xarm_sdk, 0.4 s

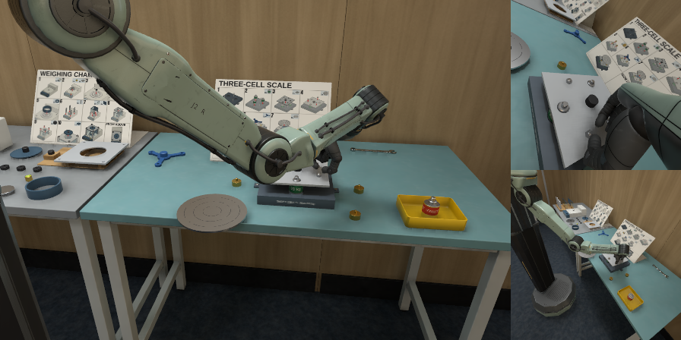R 689 193 932, -1 0 -100, -4 100 0, 7, tips 22 38 129, 24 75 130, 8 52 90, -14 48 80. Base. Camera 19 -536 1405, 47 77 -44, 86 -52 0
arm.set_servo_cartesian([688.8, 193.2, 931.7, -179.9, -0.4, -177.5])
arm.set_gripper_position(50)
arm.move_thumb(22.4, 37.8, 128.6)
arm.move_index(23.6, 75.1, 130.2)
arm.move_middle(8.0, 52.4, 89.9)
arm.move_ring(-13.6, 48.0, 79.8)
base.move(0.0, 0.0, 0.0)

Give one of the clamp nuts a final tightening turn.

arm.set_servo_cartesian([685.8, 193.0, 914.5, -179.9, -0.3, -177.5])
arm.move_thumb(22.5, 37.4, 128.4)
arm.move_index(23.1, 74.9, 130.2)
arm.move_middle(7.9, 52.5, 90.2)
arm.move_ring(-13.1, 48.1, 79.9)
